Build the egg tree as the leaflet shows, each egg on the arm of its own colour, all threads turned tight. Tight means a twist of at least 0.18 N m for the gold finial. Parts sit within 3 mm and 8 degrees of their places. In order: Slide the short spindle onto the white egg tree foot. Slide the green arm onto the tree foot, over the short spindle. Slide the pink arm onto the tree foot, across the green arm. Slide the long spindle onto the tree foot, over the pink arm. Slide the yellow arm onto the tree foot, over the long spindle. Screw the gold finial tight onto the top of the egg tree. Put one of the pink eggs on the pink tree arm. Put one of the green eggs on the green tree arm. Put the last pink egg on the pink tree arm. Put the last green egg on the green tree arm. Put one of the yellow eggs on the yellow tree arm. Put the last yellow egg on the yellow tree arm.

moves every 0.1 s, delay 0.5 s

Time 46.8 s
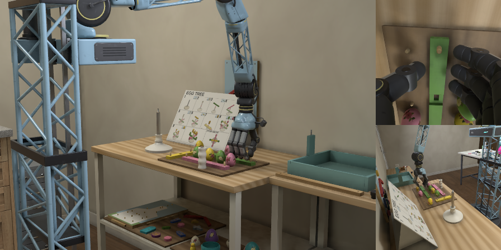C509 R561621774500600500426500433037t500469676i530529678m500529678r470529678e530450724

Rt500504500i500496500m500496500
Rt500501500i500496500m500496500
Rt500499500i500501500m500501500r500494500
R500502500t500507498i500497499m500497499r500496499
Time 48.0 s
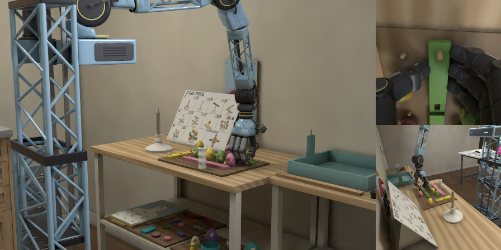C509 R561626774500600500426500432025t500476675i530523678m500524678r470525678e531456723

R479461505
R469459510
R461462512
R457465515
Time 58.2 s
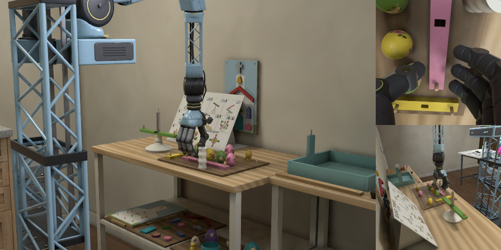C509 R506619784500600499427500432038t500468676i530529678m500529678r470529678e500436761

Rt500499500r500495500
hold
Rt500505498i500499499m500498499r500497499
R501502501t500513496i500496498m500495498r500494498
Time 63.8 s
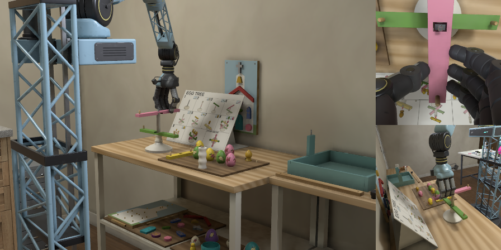C509 R475584866497600500433498574025t500475675i530523678m500523678r470524678e455432786

R500516500
R500523500
R500531499
R500535500
R500532500
R500526500
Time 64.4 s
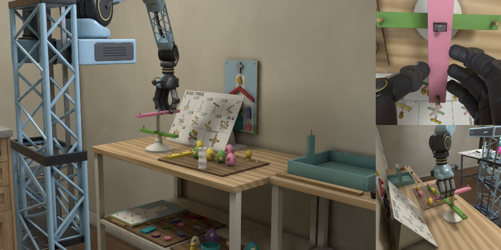C509 R475586866497600500433498574025t500475675i530523678m500523678r470524678e455435787

R501516500
R501511500
R501506500
R501505500
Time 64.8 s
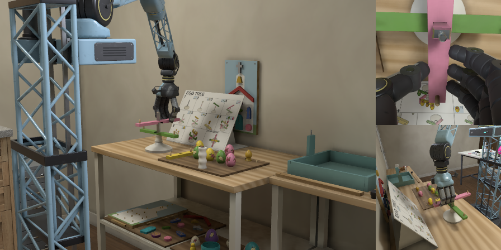C509 R475597866497600500433498574025t500475675i530522678m500523678r470524678e456443789

R500503500t500513496m500491498r500494499
R500503499
R500503499
R500504499
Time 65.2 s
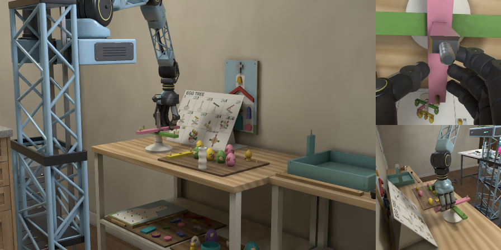C509 R475605866497600500433498574025t500475675i530522678m500523678r470524678e457450791

R500504500t500512496i500492497m500492497
R500503500r500495498
Ri500493497
hold
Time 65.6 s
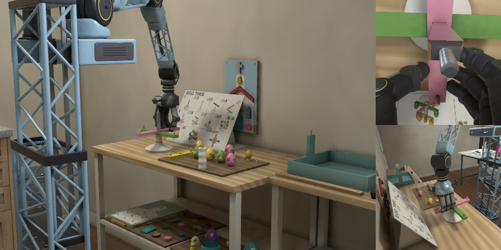C509 R475607866497600500433498574025t500475675i530522678m500523678r470524678e457451791

hold
Rt500506498i500496499m500496499r500497499
Rt500499500i500499500m500499500r500500501
R500499500i500501500m500501500r500501500
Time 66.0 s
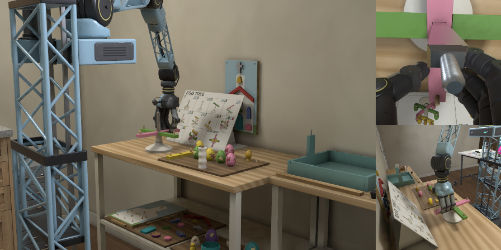C509 R475609866497600500433498574025t500475675i530522677m500523678r470524678e457453791

R500498500
Rt500499500i500501500m500501500r500501500
Ri500501500m500501500r500502500
Rt500496500i500504500m500505500r500505500
Rt500495500m500504500r500504500
Rt500497500i500504500m500504500
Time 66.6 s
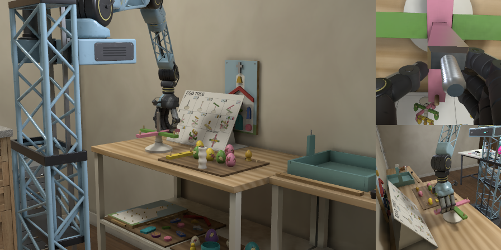C509 R475609866497600500433498574028t500473676i530523678m500524678r470525678e457453791

Rt500498500i500503500
R501498499
R501490499
R502480498
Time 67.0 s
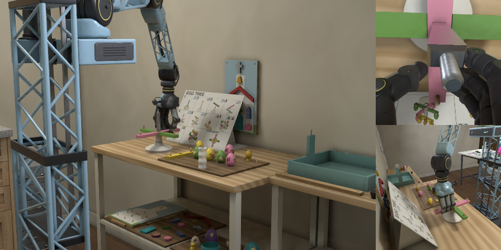C509 R475608866497600500433498574031t500472676i530525678m500526678r470527678e457452791

R509472493
R518472483t500498500i500502500m500502500r500502500e510470489
R530477474t500496500i500504500m500504500r500504500e517471486
R536485466e522475484
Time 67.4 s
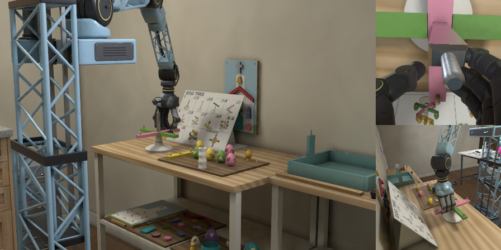C509 R475608866497600500433498574038t500468676i530529678m500529678r470529678e457452791

R538491461
R536494459499501500500
R534496457
R532497455
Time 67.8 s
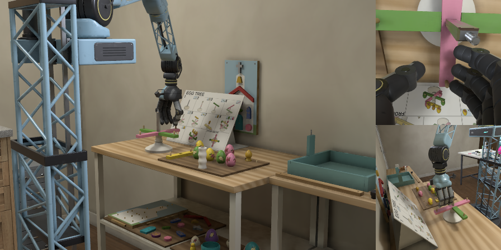C509 R480597862498600501432498574040t500468676i530530678m500530678r470530678e459442788

R530499453
R528499452500500499500
R525500451
R521501449
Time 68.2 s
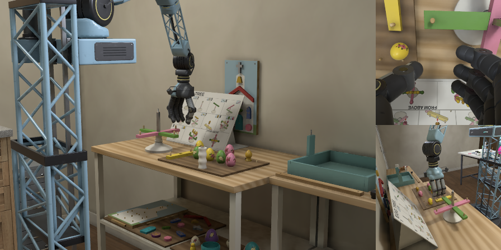C509 R495593846498600500433498574046t500465676i530533678m500533678r470533678e469433781

R518502448499501500500
R515503447
R512504447
R509505446499500499500
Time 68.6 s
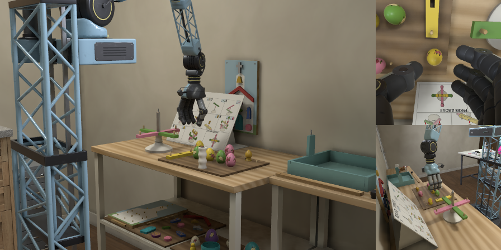C509 R507593826498600501433498574046t500464676i530533678m500533678r470533678e479426772

R506505445
R502505445
R499507445500501500500
R497509446
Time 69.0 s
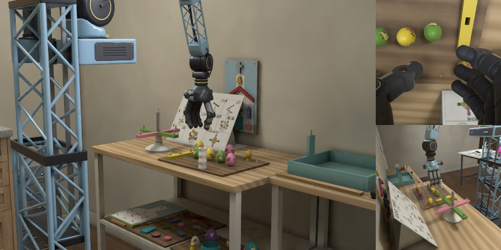C509 R514594805499600501434499575046t500464676i530533678m500533678r470533678e488420763

R496510450
R494510455
R495511466499500500500
R496511478
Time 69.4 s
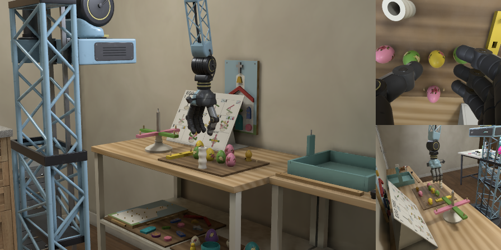C509 R516596782500600500434500575046t500464676i530533678m500533678r470533678e495416755

R498507490
hold
hold
R500500501
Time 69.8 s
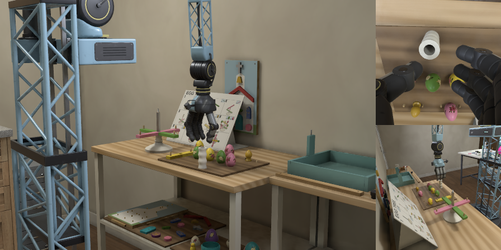C509 R514600762500600501434499575046t500464676i530533678m500533678r470533678e502416748

hold
hold
R500510499
R500521499
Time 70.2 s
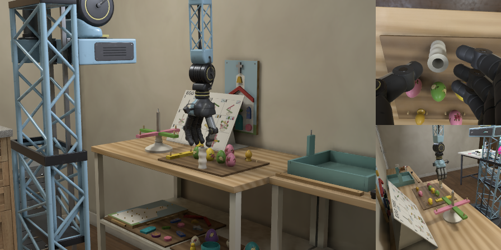C509 R514602758500600500434500575046t500464676i530533678m500533678r470533678e503418747

R500528499
R500526500t500502500i500499500m500498500r500498500
R500518499t500505500i500496500m500495500r500495500
R500508499m500495500r500495500
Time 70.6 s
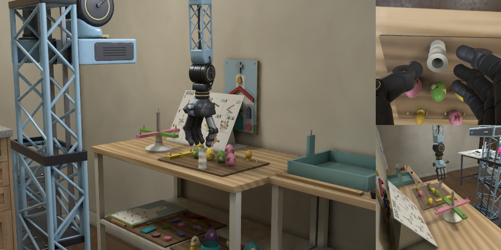C509 R514603759500600500434500575046t500464676i530533678m500533678r470533678e503418747

Rt500505500i500496500m500495500r500495500
R500500500t500505500i500496500m500495500r500495500
Rt500504500i500496500
Rt500503500i500496500
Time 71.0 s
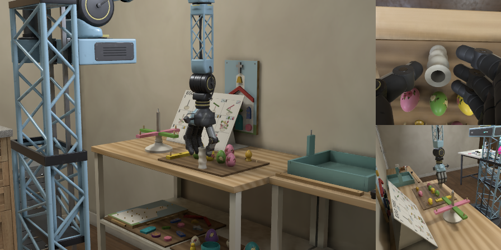C509 R514613758499600500434500575045t500465676i530533678m500533678r470533678e506427750

Rt500503499i500499500m500498499r500499499
Rt500508498i500499500m500495499r500497499
R500498500t500509497i500498499m500494498r500496499
R500490501t500507497i500499499r500497499
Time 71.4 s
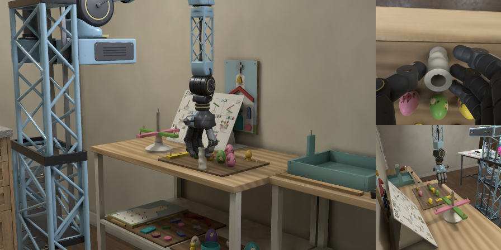C509 R514615758500600500434500575033t500471676i530528678m500527678r470527678e506429751

R499481503t500506498i500498499m500492498r500497499
R494473512t500504499i500499500m500492498r500499500
R488469523m500491498
R485468534t500503500
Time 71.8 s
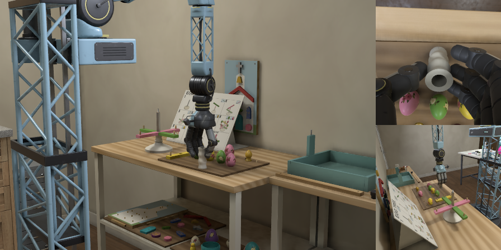C509 R514614758500600500434500575030t500474675i530525677m500527679r470523677e506429751

R483469539m500492498
R481471541500500500500i500501500m500494498e465478516
R481473542t500503499r500501500e465481517
R480475544i500501501m500495499e467484515
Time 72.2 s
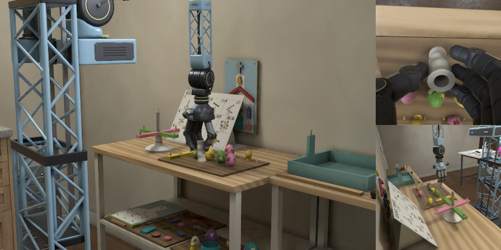C509 R513606761500600500434500575030t500474675i530524677m500528679r470521677e504423750

R481476545t500502500i500501501
R480477544
R480476545
R480478544m500496499r500501501
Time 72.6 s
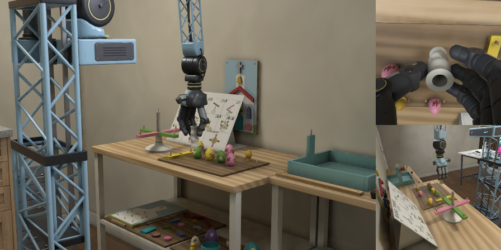C509 R505594777500600500434500575030t500473676i530524677m500527678r470521677e491412755

R480479545t500502499i500501500
R480479545
R480479545t500501499r500501500
R480480545m500497499
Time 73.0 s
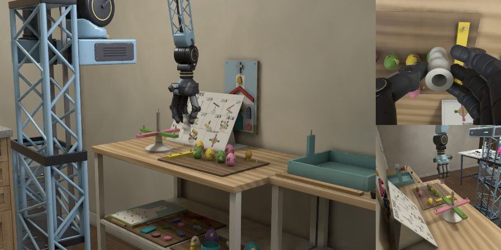C509 R497584796500600500434500575031t500473676i530525678m500527679r470522677e478406761

R480481546m500496499
R479482546t500503499i500499500r500499500
R479482546t500505499m500495499e478504512
R479483546e478507513
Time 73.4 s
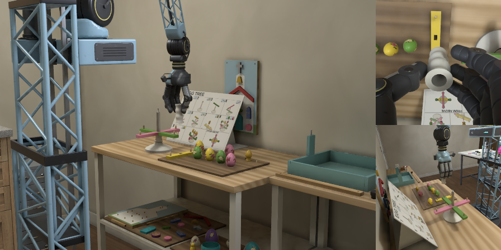C509 R489575814500600500434500575031t500472676i530526678m500527679r470523678e466403766

R480485546e480509513
R481488544
R483490540
R486496530t500502500
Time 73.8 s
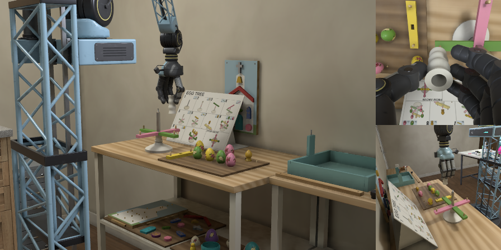C509 R480567834500600499434500575031t500472676i530526678m500526678r470523678e457403770

R491501520m500495499
R496503509
Rt500502500i500501500m500496499
Rr500501500
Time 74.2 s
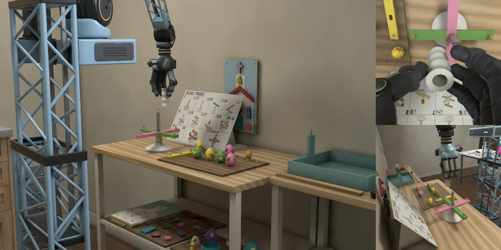C509 R471561854500600499434501575031t500473676i530525678m500527679r470523678e447408777

Rt500501499
Rm500497499
hold
R497501496m500496499
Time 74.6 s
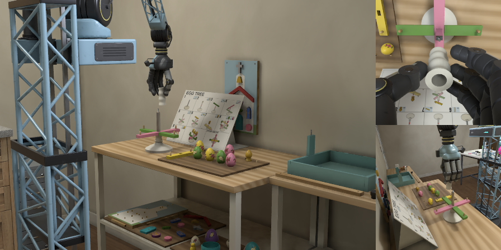C509 R469561860500600499434501575031t500472676i530525678m500527679r470523678e446411779

R491502491t500504499i500499500r500499500
R487506489t500505499m500495499
R489513491i500498500r500498500
R494518494
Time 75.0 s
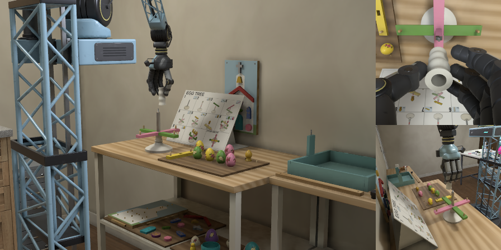C509 R468561860500600500434500575032t500472676i530526678m500526679r470523678e446411779

R498516497
R500510499t500502500i500501500m500495499r500501500
R500507499m500496499
R500506499t500501500
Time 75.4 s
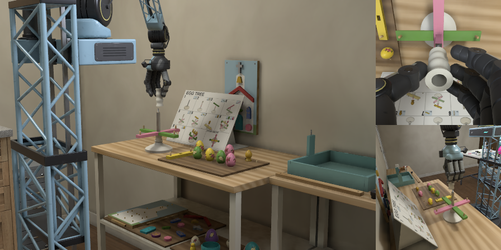C509 R465563856500600500434500575031t500473676i530525678m500526679r470523678e445410779

R500506500i500501500r500501500
R501507500
R500510499i500501500m500497499
R500517500t500501500
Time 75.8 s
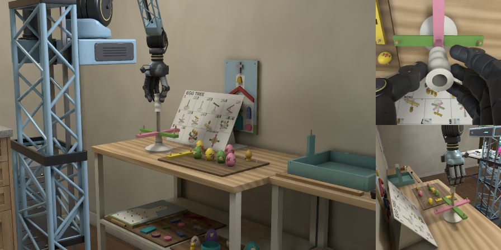C509 R464569855500600500434500575031t500473676i530525678m500527679r470522678e444413780

R500526500
R501534500
R501536500
R500532499t500502499e500523510
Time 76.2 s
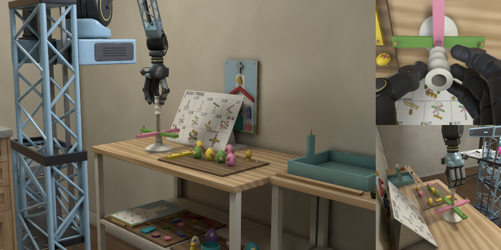C509 R464572855500600500434500575031t500472676i530526678m500527679r470523678e445415781

R500524500e498517507
R500515500
R500511499
R500506500t500503499i500499500m500496499
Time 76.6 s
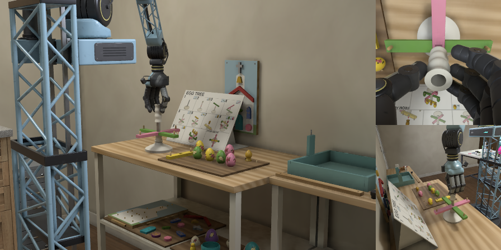C509 R464583855500600499434501575032t500472676i530526678m500527679r470523678e446422785

hold
R500500500
hold
hold
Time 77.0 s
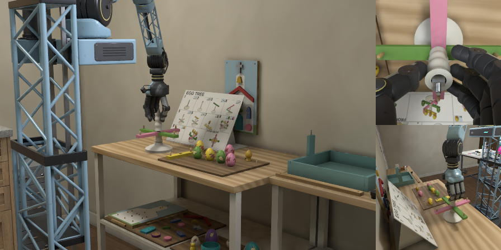C509 R464593855500600500434500575031t500472676i530526678m500527679r470523678e446430788

Rt500501500m500498500
R500499500t500499500m500499500
R500498500i500501500m500501500r500501500
Rt500499500
R500499499t500499500i500502500m500502500r500502500
